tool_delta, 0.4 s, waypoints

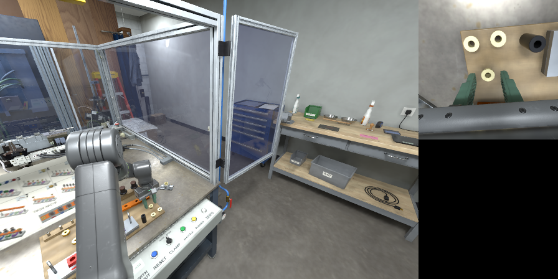R -314 663 617, -1 100 0, -67 -1 -74, 39. Base. Camera 707, 0 42 91, 100 0 0

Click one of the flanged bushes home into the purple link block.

R500500508 B500500500
